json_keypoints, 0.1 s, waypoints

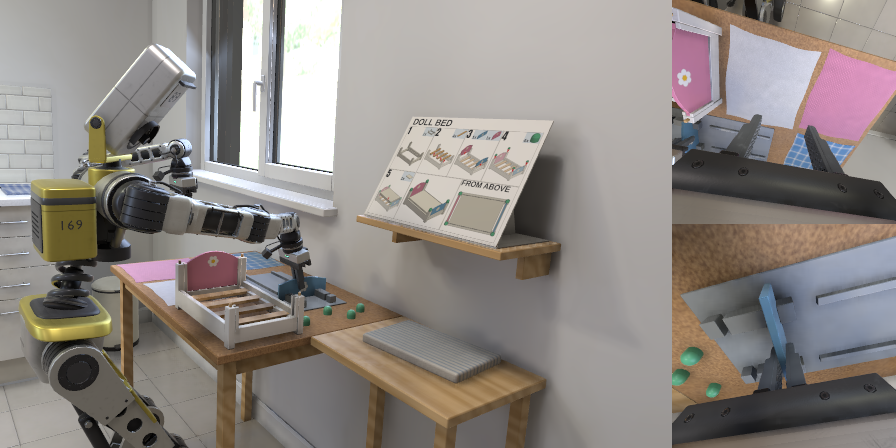R 608 26 49, 26 0 -97, 0 100 0, 7. L 347 320 242, 9 0 -100, -1 100 0, 60. Base. Camera -316 -1362 547, 60 78 -18, 80 -60 6
{"right": {"points": [577.3, 26.0, 164.7, 608.2, 12.5, 48.7, 608.1, 39.6, 48.7]}, "left": {"points": [336.6, 320.3, 361.2, 347.0, 360.5, 241.7, 347.9, 280.2, 241.7]}, "base": [0.0, 0.0, 0.000]}

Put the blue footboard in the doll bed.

{"right": {"points": [577.4, 26.0, 166.6, 608.2, 16.0, 50.7, 608.2, 36.0, 50.7]}, "base": [0.2, 0.0, 0.000]}
